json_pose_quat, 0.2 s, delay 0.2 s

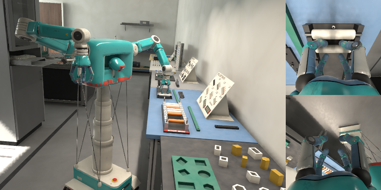R 302 -481 303, 1 -1 -100, -57 82 -1, 42, tips 0 -28 123, 28 0 123, 0 27 123, -28 0 123. L 243 526 39, -1 0 -100, -25 -97 1, 42, tips 0 28 123, 28 0 123, 0 -28 123, -28 0 123. Base. Camera 1125 -1227 559, -51 81 -27, 83 55 6
{"right": {"position": [0.302, -0.481, 0.303], "rotation": [0.003, -0.298, 0.955, -0.004], "gripper": 0.042, "thumb": [0.000, -0.028, 0.123], "index": [0.028, 0.000, 0.123], "middle": [0.000, 0.027, 0.123], "ring": [-0.028, 0.000, 0.123]}, "left": {"position": [0.243, 0.526, 0.039], "rotation": [0.002, 0.992, -0.126, -0.005], "gripper": 0.042, "thumb": [0.000, 0.028, 0.123], "index": [0.028, 0.000, 0.123], "middle": [0.000, -0.028, 0.123], "ring": [-0.028, 0.000, 0.123]}, "base": [0.000, 0.000, 0.000]}

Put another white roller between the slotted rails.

{"right": {"position": [0.303, -0.481, 0.303], "thumb": [0.000, -0.027, 0.123], "ring": [-0.027, 0.000, 0.123]}, "left": {"position": [0.243, 0.526, 0.031], "rotation": [0.001, 0.992, -0.126, -0.005], "gripper": 0.019, "thumb": [0.000, 0.015, 0.120], "index": [0.013, 0.000, 0.119], "middle": [0.000, -0.013, 0.119], "ring": [-0.012, 0.000, 0.119]}}
